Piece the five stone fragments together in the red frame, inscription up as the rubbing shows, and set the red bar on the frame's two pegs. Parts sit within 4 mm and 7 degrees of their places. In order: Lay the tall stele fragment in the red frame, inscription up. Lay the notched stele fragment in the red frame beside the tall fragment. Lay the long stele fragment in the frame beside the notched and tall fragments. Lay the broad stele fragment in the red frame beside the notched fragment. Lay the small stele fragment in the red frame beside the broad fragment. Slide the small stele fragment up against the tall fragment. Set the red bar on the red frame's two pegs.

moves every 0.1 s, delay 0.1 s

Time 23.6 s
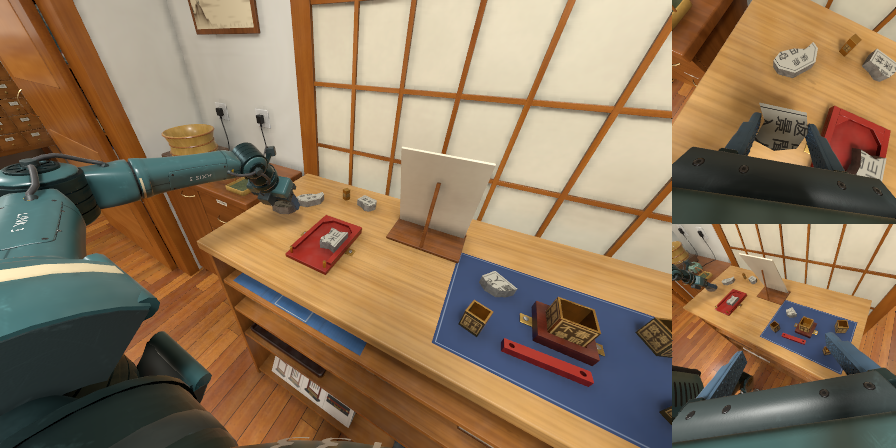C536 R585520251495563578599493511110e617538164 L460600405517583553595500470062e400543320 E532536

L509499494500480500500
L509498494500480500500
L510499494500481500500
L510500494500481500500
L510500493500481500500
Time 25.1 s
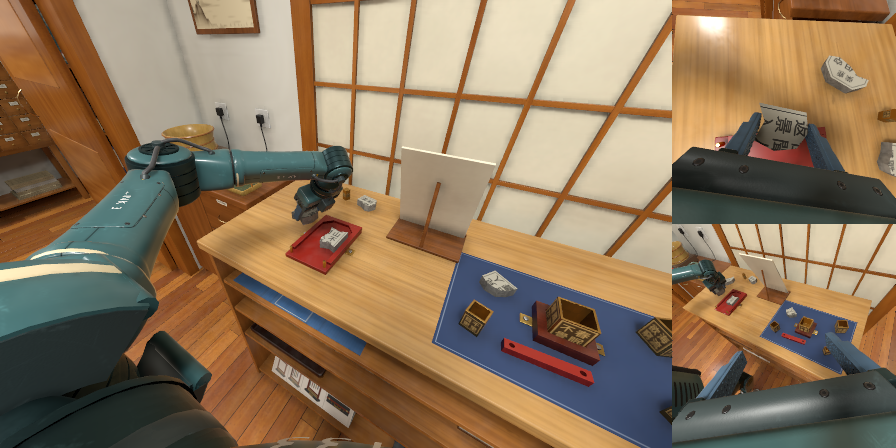C536 R585520251495563578599493511110e617538164 L476600394461583540572500570062e431543336 E532536

L513503491500483500500
L516507490500487500500
L517509490500492500500
L512506493500496501500
hold
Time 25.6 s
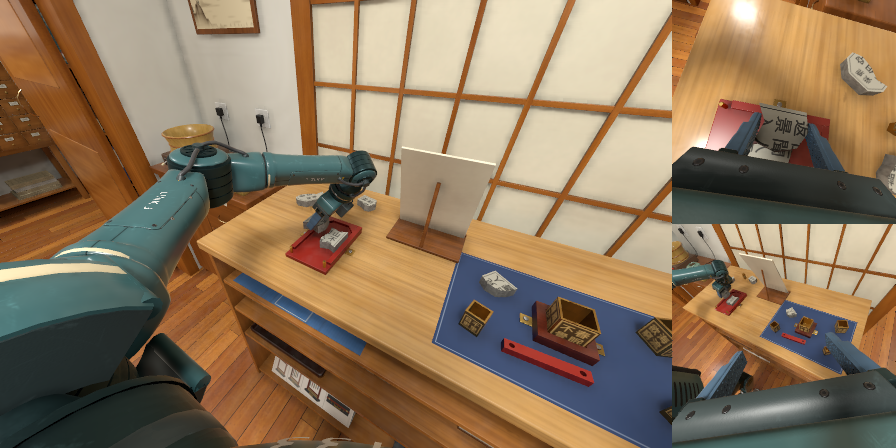C536 R585520251495563577599493511110e617538164 L484604390453583530553500585062e443544339 E532536

L500500500
hold
hold
hold
L500500501500500499500
L499501503
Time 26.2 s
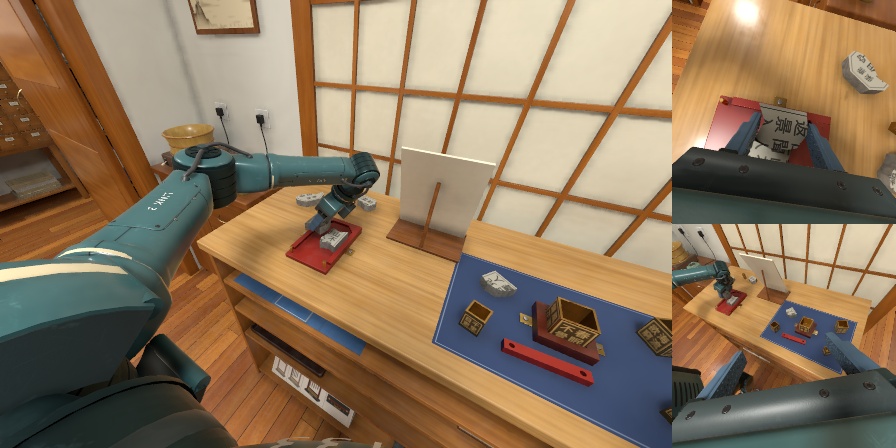C536 R585520251495563578599493511110e617538164 L484604390452583529552500585062e445545339 E532536

L499505502
L501509500
L503510499501500500500
L503508498
L502506498
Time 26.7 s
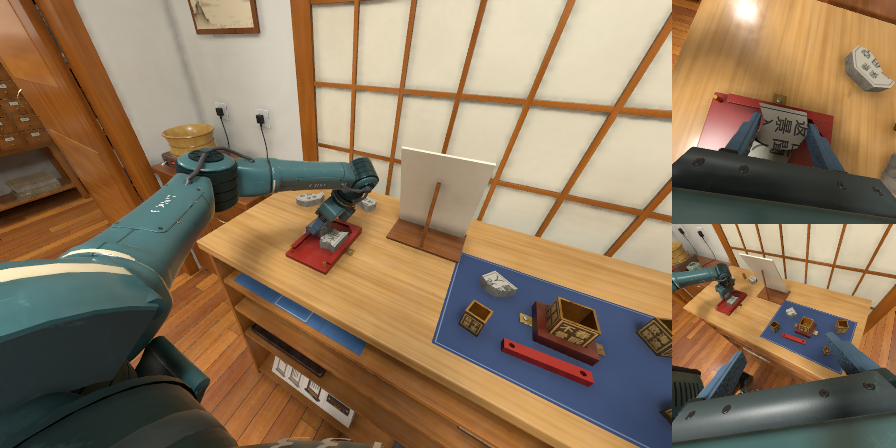C536 R585520251495563578599493511110e617538164 L484608390453583530552499585062e445546339 E532536

L501505499
L501506500
L500506500
L500506500
L500504500
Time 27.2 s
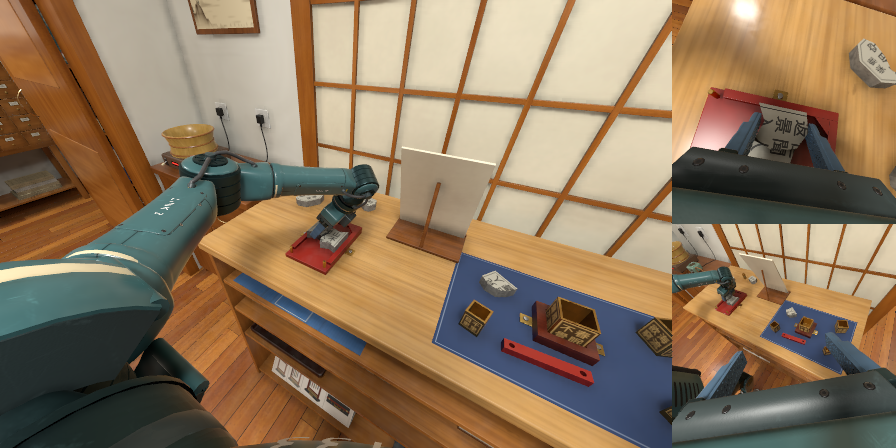C536 R585520251495563578599493511110e617538164 L485611390453583530553499585062e446548339 E532536

L500502500
hold
hold
L500501500499500500510
hold
hold
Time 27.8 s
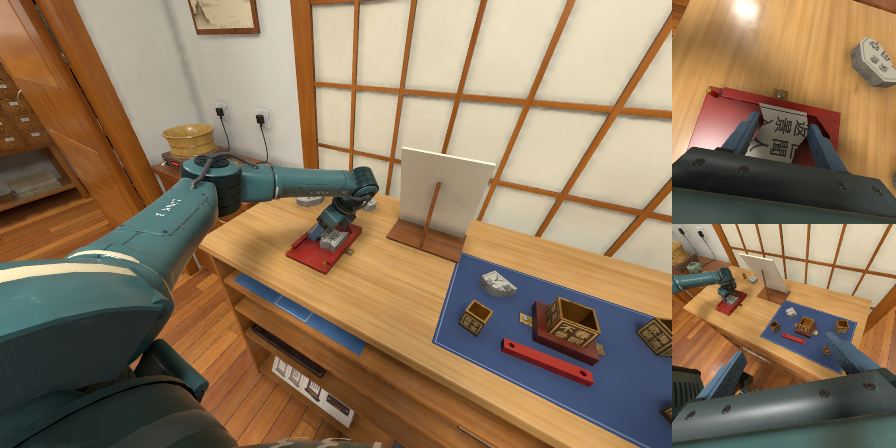C536 R585520251495563578599493511110e617538164 L485612390453583530552499585071e446548339 E532536

hold
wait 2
L502485499
L503472497500501500500
L500470497500507499500
L495478499499514498500
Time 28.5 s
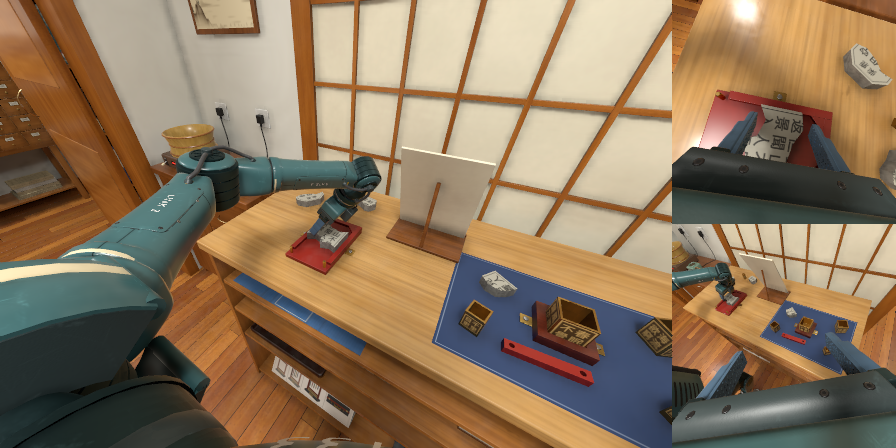C536 R585520251495563578599493511110e617538164 L486605389454583530554499584072e446546339 E532536

L493488501498517497500
L491496502497518497500
L491500501497519498500
L491500501498519498500
L491500501497519498500
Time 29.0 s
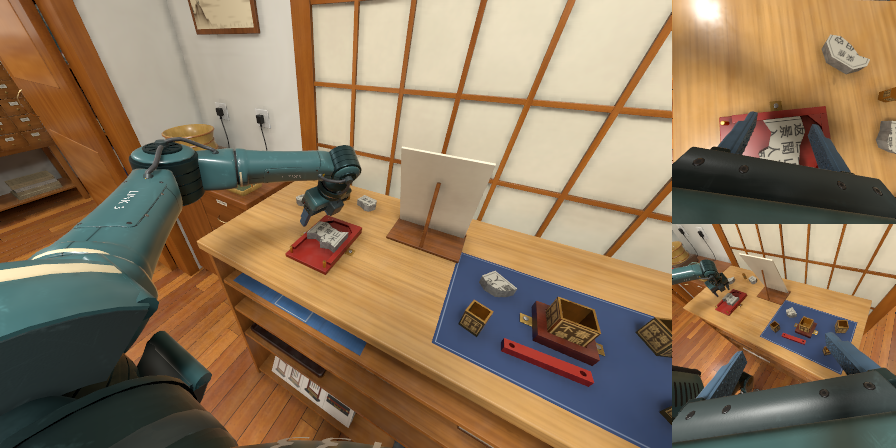C536 R585520251495563578599493511110e617538164 L482600389469586539578500562072e432542337 E532536

L490500501497519498500
L491500500497519498500
L491500500497519498500e477496490
L490500500496519499500
L490500500496519499500
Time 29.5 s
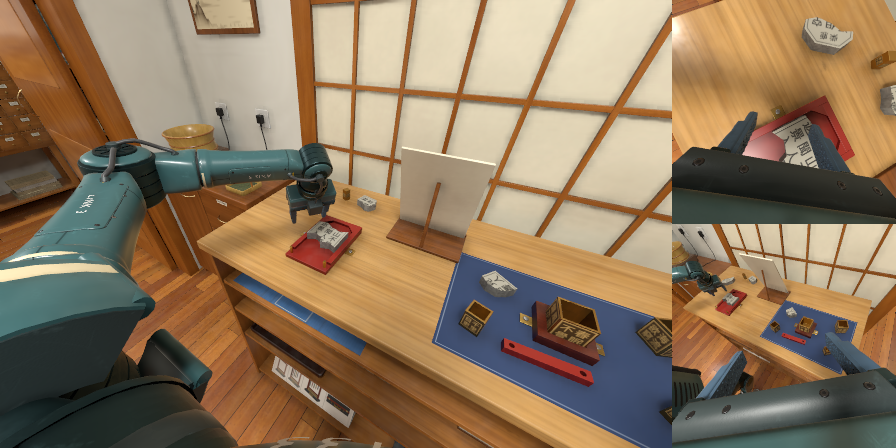C536 R585520251495563578599493511110e617538164 L477600389487590543595499531072e419542332 E532536

L491501499496519499500
L491501499497519499500
L490501499497519499500
L490500499496519500500
L490501498496519501500
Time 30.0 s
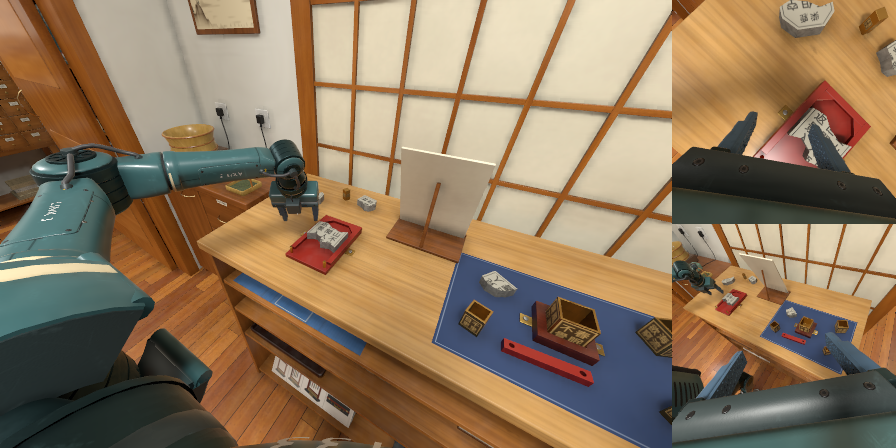C536 R585520251495563578599493511110e617538164 L471600389502592539600499496072e409542326 E532536

L490501498496519501500
L490501498496519500500
L490501499497519500500
L490501498497519501500
L489501498497519502500
